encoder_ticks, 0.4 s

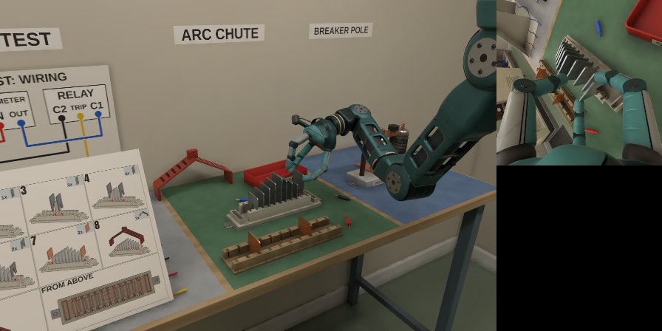R joints 36 24 93 91 -105 117, 501 -53 976, 26 64 -72, -28 -66 -70, 51, tips 0 -30 150, 32 18 152, -30 17 152. Torso joints 666. Base. Camera 41 744 1361, 57 -73 -38, -79 -62 -1
2459,2324,3106,3083,855,3379,51,0,-30,150,32,18,152,-30,17,152,666,0,0,2048

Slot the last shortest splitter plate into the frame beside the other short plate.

2459,2323,3100,3080,856,3371,36,0,-29,150,22,13,149,-21,12,149,666,0,0,2048
